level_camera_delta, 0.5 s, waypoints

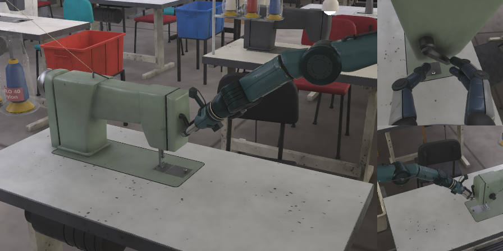R 0 539 1284, -51 63 58, 62 -20 76, 30, tips 0 -22 122, 10 22 123, -10 22 123. Camera 685, 0 38 93, 100 1 0

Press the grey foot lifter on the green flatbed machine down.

R487503478472499516501t500500500i500500500m500500500
